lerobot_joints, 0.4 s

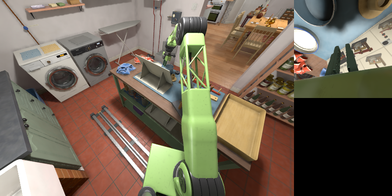R joints -14 55 69 9 58 66, 1017 266 131, -6 12 -99, -84 -54 -1, 16. Torso joints 671. Base. Camera 14 213 766, 61 15 -78, 24 -97 0
{"j1.pos": -13.7, "j2.pos": 55.0, "j3.pos": 68.8, "j4.pos": 9.0, "j5.pos": 58.2, "j6.pos": 66.1, "grip.pos": 15, "t1.pos": 670.7, "forward.pos": 0.0, "left.pos": 0.0, "turn_left.pos": 0.0}

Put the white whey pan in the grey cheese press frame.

{"j1.pos": -15.5, "j2.pos": 64.0, "j3.pos": 51.5, "j4.pos": 10.6, "j5.pos": 65.2, "j6.pos": 80.1, "grip.pos": 15, "t1.pos": 670.6, "forward.pos": 0.1, "left.pos": 0.1, "turn_left.pos": 0.0}
